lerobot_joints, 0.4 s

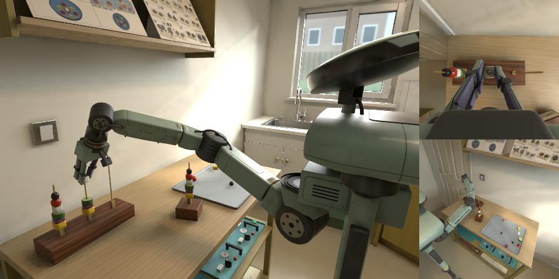R joints 16 111 -80 67 -98 89 -129, 901 203 225, 50 1 -86, 1 -100 0, 23. Torso joints 618. Base. Camera 131 656 574, 50 -82 -27, -85 -52 1
{"j1.pos": 16.2, "j2.pos": 111.1, "j3.pos": -79.6, "j4.pos": 67.1, "j5.pos": -98.0, "j6.pos": 88.7, "j7.pos": -128.7, "grip.pos": 19, "t1.pos": 617.6, "forward.pos": 0.0, "left.pos": 0.0, "turn_left.pos": 0.0}

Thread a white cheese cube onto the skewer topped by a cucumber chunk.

{"j1.pos": 18.9, "j2.pos": 107.0, "j3.pos": -82.3, "j4.pos": 74.0, "j5.pos": -100.4, "j6.pos": 84.7, "j7.pos": -124.3, "grip.pos": 17, "t1.pos": 617.7, "forward.pos": 0.0, "left.pos": 0.0, "turn_left.pos": 0.0}
